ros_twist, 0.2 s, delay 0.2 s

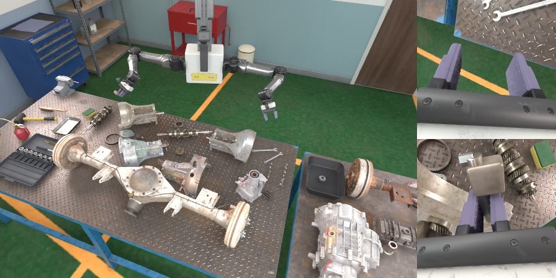R 322 -640 255, 44 -63 -64, -63 -72 28, 13. L 506 509 225, 55 32 -77, -18 -86 -49, 62. Base. Camera 2006 103 1473, -71 -2 -70, -4 100 1

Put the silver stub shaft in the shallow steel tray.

right_twist: {linear: {x: 0.000, y: 0.000, z: 0.000}, angular: {x: 0.00, y: 0.00, z: 0.00}}
right_gripper: {position: 0.000}
left_twist: {linear: {x: 0.000, y: 0.000, z: 0.000}, angular: {x: 0.00, y: 0.00, z: 0.00}}
left_gripper: {position: 0.062}
cmd_vel: {linear: {x: -0.109, y: -0.302}, angular: {z: 0.19}}
